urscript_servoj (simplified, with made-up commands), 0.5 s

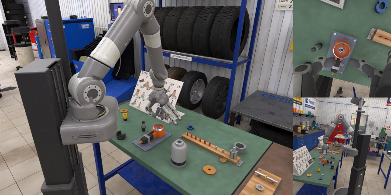R joints -28 36 17 121 -30 29 91, 389 310 130, 0 1 -100, 81 -59 0, 33, tips 0 -29 158, 30 124 157, 0 27 160, -30 125 157. Torso joints 919. Base. Camera 229 -784 752, 8 91 -40, 100 -9 -2
servoj([-0.4934, 0.6313, 0.2954, 2.1133, -0.5316, 0.5147, 1.5943])
rq_move(200)
set_thumb([0.000, -0.029, 0.158])
set_index([0.030, 0.124, 0.157])
set_middle([0.000, 0.027, 0.160])
set_ring([-0.030, 0.125, 0.157])
set_torso([0.919])
set_base([0.000, 0.000, 0.0000])

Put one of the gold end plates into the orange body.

servoj([-0.3908, 0.6280, 0.3072, 2.0928, -0.5293, 0.5452, 1.4805])
rq_move(162)
set_thumb([0.000, -0.040, 0.163])
set_middle([0.000, 0.039, 0.166])
set_ring([-0.030, 0.124, 0.157])
set_base([0.000, 0.000, 0.0001])
